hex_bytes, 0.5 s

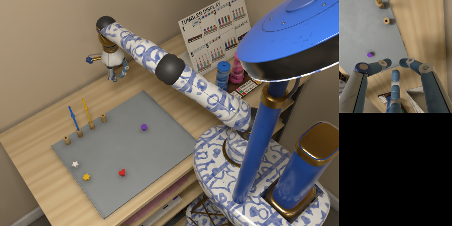R -240 1002 983, 0 100 0, 21 0 98, 20, tips 0 -18 146, 15 9 147, -15 9 147. Base. Camera 2084, -1 79 62, 100 2 0

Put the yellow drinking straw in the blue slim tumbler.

7FD8037FF800800800DC88008008008008008008008008008009DB800
